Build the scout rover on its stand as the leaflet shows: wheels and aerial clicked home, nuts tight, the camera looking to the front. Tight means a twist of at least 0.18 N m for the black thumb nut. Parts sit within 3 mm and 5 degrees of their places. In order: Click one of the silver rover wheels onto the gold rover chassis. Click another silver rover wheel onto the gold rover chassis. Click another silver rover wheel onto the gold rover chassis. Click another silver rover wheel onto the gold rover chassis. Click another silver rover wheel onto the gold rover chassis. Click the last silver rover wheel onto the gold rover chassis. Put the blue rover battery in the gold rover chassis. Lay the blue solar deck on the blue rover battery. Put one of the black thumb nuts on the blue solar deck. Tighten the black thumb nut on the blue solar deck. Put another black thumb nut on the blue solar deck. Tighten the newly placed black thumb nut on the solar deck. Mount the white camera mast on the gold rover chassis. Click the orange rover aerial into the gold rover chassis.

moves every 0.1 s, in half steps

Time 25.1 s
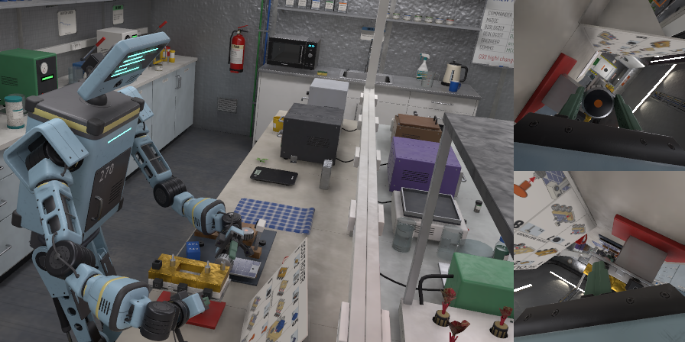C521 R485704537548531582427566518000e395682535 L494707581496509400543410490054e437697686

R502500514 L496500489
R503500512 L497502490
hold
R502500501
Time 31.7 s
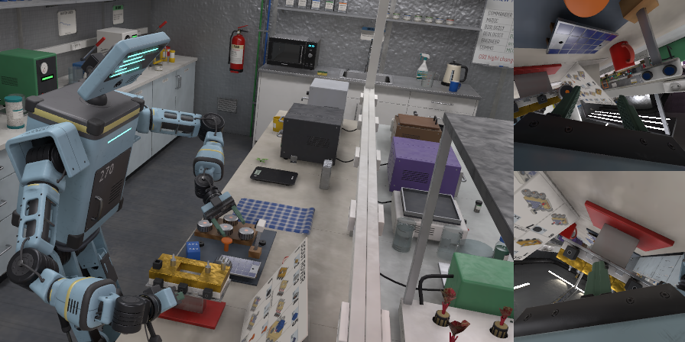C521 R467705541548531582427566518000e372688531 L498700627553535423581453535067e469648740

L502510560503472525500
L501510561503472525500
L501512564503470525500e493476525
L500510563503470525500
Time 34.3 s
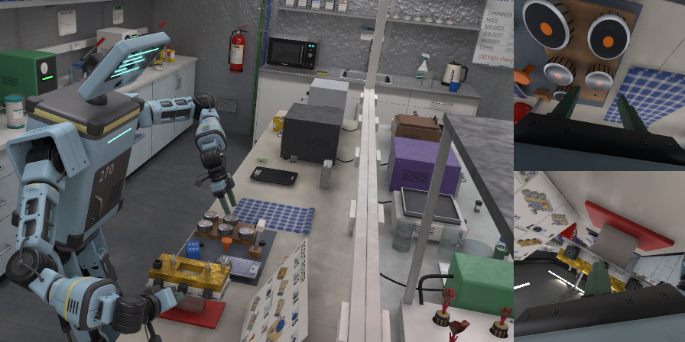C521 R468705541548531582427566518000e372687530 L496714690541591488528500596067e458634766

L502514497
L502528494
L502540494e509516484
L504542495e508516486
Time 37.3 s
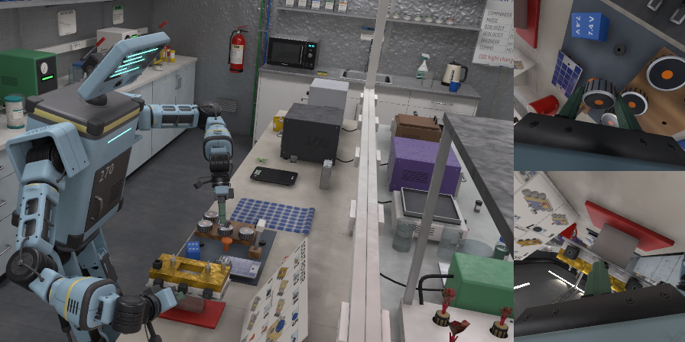C521 R468705541548531582427566518000e372688530 L488711653512587453491548587054e466641752

L485496431473486519500e508528476
L487496432474484521500e507530475
L487500432473484522500e508534473
L487494432473486522500
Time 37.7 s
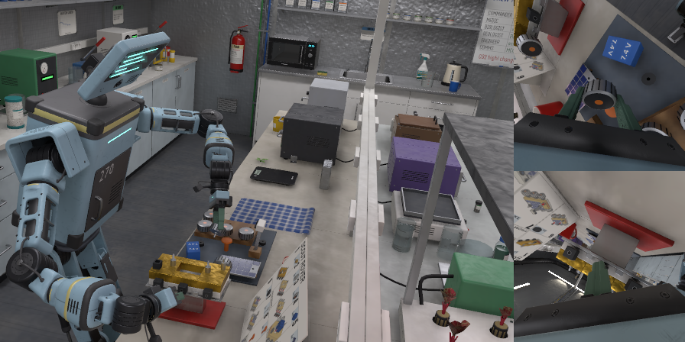C521 R468704541548531582427566518000e372687530 L485710638505578437473562574054e467647746

L485498433473486522500
L487494432474484521500
L487496432474484521500
L488496430473484522500
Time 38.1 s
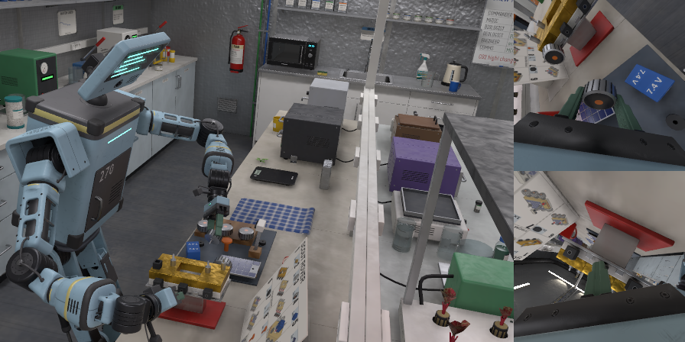C521 R468705541548531582427566518000e372688530 L482709623501564424455568557054e468655740

L488496433473486522500e497538465
L488496433474486521500
L488496433474484521500
L488498433473484522500
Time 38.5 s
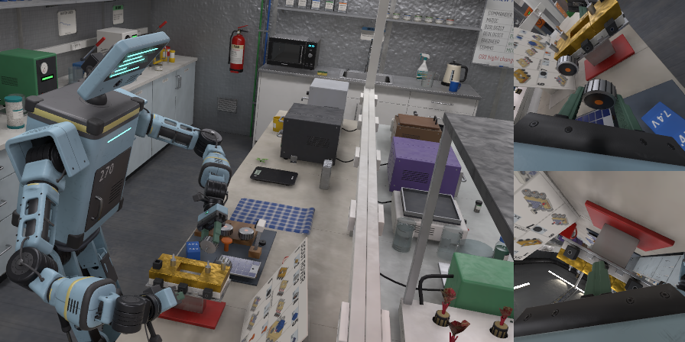C521 R468705541548531582427566518000e372687531 L479708609500549413438569538054e467664732

L490494434474484521500
L489494431477486517500
L487496432482490514500
L490498444488494509500
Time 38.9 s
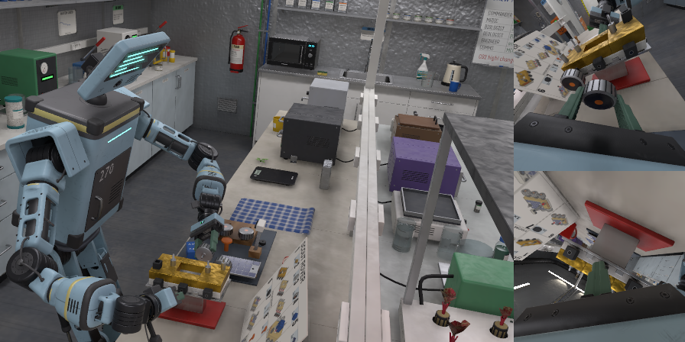C521 R468705541548531582427566518000e372687531 L476707594503533406426564520054e463676722

L494500462
L494500478
L495498486
L499500494
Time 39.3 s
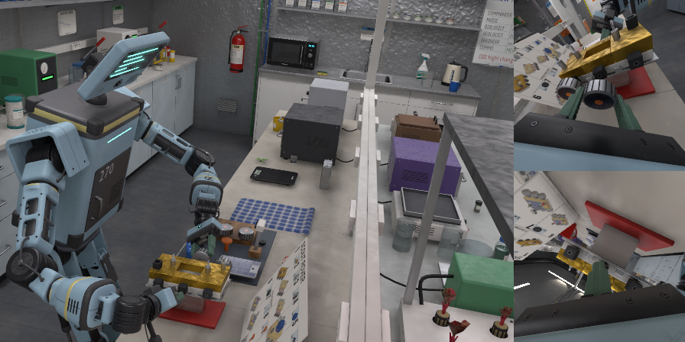C521 R468705541548531582427566518000e372687531 L475707588504531405425563518054e462679717

hold
hold
hold
hold
L499496492500498500500
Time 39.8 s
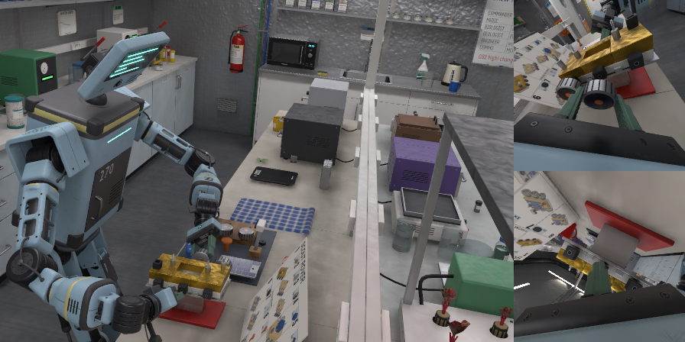C521 R468705541548531582427566518000e372687531 L475707588504532405425563518054e462679716

L499492484
L497492480
L498496483
R502500507 L497500485
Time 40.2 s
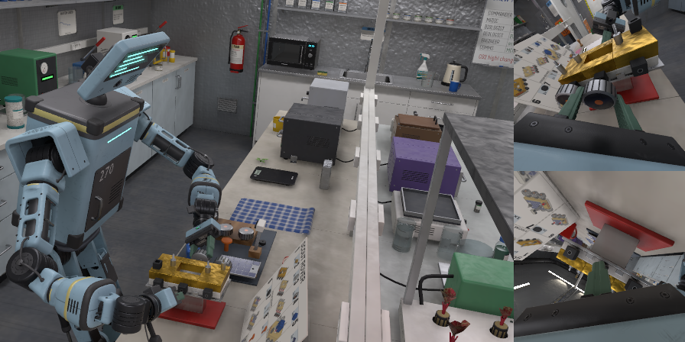C521 R468705541548531582427566518000e372687531 L475706584505532405425563517054e461680713

R503500512502500501500 L495500484
R503500512 L495498484
R503500512 L496500482
R506502515 L498500483e501498483
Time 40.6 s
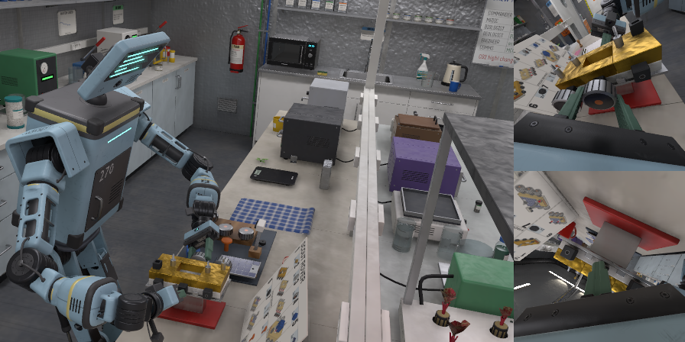C521 R468705543548531582427565519000e372688531 L474706580505532405424563517054e460681710

R507502518 L499502482e501496483
R509504524 L497502478e498496476
R513506530 L497504470e495498471
R513506535 L497504465e494500465
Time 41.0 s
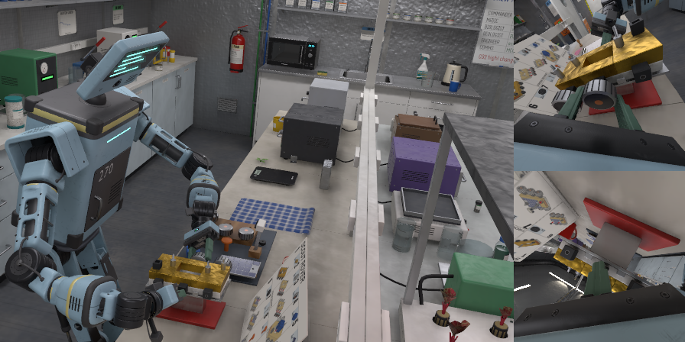C521 R468705543549532581427565519000e371688531 L474706580505532405425563518054e460680709

R515508539 L495506461e494500462
L495506461e495496464
L495504464e494498468
R513506530 L497502475e496500479
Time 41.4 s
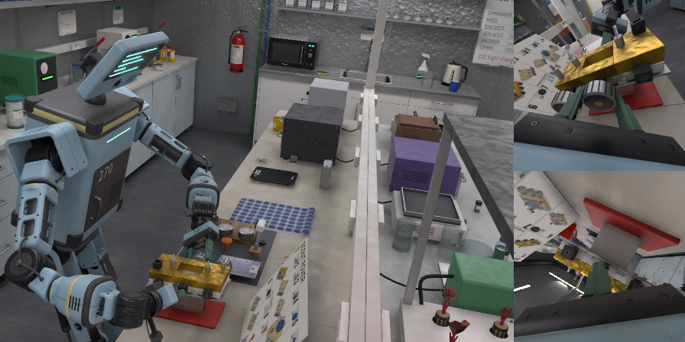C521 R468705544549532581427565519000e371688531 L474706580505532405425564517054e460680708

R508504519 L498502486e499500489
R504502508 L496500495e500500497
R501500498 L499498502e500498503
R500500493 L500498507e502496507
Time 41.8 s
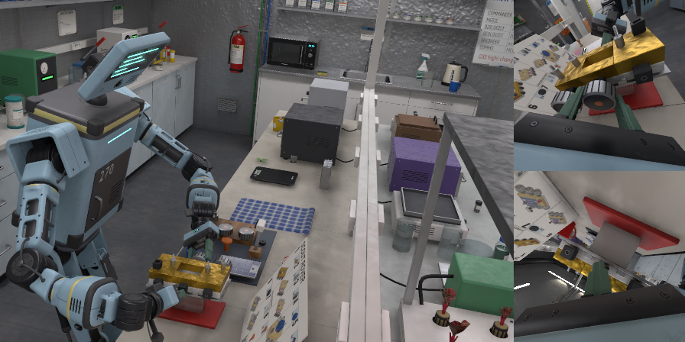C521 R468705543548530582426565518000e372688531 L474706580505532405425563517054e460681708

R499500489 L500498510e503496510
R497500490 L501498511e504494511
R498498493 L500498513e504494511
Le504494511
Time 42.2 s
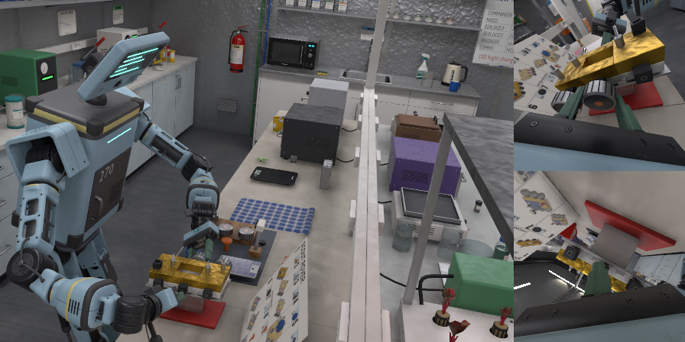C521 R468705541548530582427565519000e372688531 L474706580505532405425564517054e460681709

L500498513
hold
hold
R499500502
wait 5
R501498506
hold
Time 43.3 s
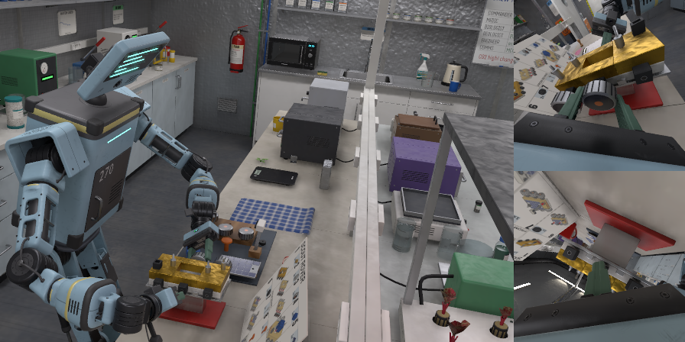C521 R468705541548530582427565518000e372688531 L474706580506532405425564517054e459681709

hold
hold
L500498513499502502511
hold
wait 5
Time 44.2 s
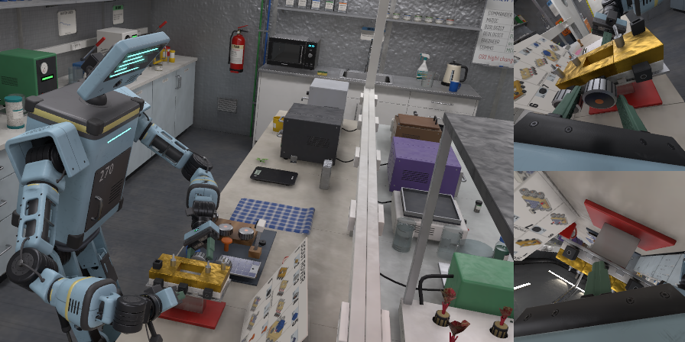C521 R468704542548530582427565518000e372688531 L474706581505531405424563517065e460681710

hold
R495502494 L501500508500500500500
R485500483 L506500525
R470498490 L508500549505502496504
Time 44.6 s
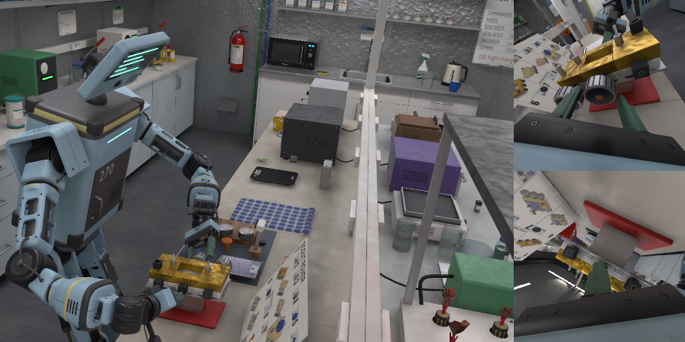C521 R466705540548531582427565518000e371687530 L474706584505531405424563517065e460681713

R451498508 L506500568512506491500e522466560
R441502521 L502500577517512485500
R445500523 L499500577522514481500
R455500519 L499500574526516479500
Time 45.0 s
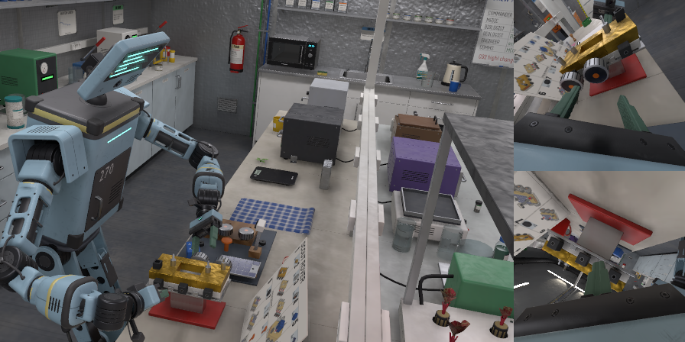C521 R455705543548531582427565518000e358687529 L475706599502542409433568529069e465672726

R469500514500500500500 L499502574527516478500
R481500508 L499502574527516478500e515440547
R488500506 L499502574527516478500
R493500502 L499500574527516478500
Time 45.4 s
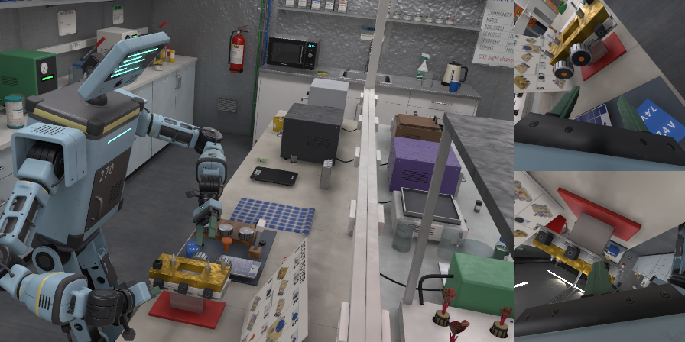C521 R450705545548531582427565518000e352687529 L475706615501558419449570550069e468660736

L499502574527516478500
L499504574527516478500
L499504574526516479500e498454536
L500504576527516481500
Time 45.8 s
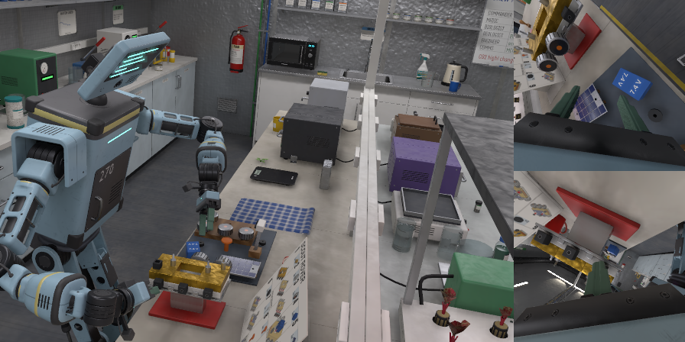C521 R450705545548531582427565518000e352687530 L475707631503573431468566568069e467651745

L502502577527516478500
L500504576527516478500
L500504576527516478500
L500504576526516479500e489466531
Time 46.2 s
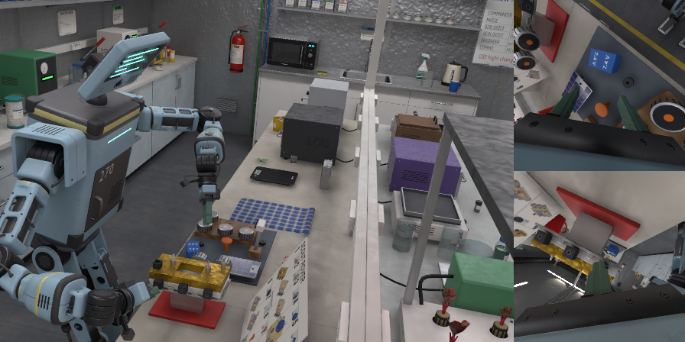C521 R450705545548531582427565518000e352687529 L475708648510584446487554583069e465644753

L502504577526516479500e487466530
L503504575527514478500
L503506575527514478500
L502504577527516478500
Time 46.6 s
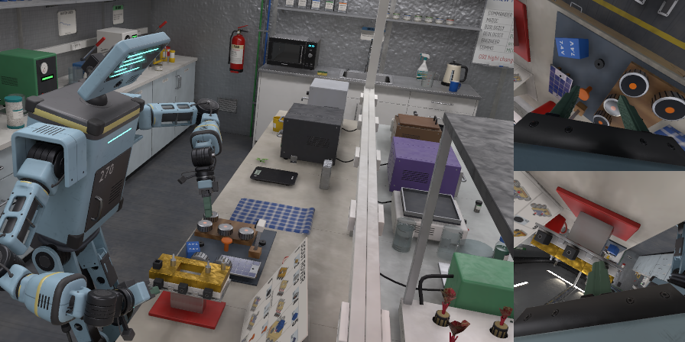C521 R450705545548531582427565518000e352687529 L476709664519590462505538592069e462638760

L502504577526516479500
L503502575526514479500e480480530
L501504574527514478500e481482528
L503502572526514479500e479488527
